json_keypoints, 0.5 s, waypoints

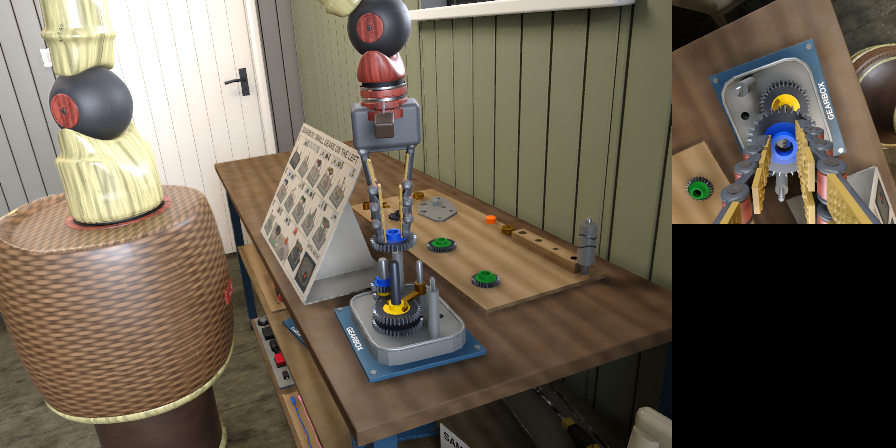R 506 -185 205, 1 1 -100, -100 8 0, 22. Base. Camera 428 -911 494, -1 93 -36, 99 -3 -10
{"arm": {"points": [505.0, -186.2, 324.6, 526.4, -186.5, 204.7, 485.0, -183.3, 204.5]}, "base": [0.0, 0.0, 0.000]}

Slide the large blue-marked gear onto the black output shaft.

{"arm": {"points": [502.8, -191.2, 307.7, 518.3, -192.1, 187.7, 486.7, -190.0, 187.8]}, "base": [0.1, 0.0, 0.000]}
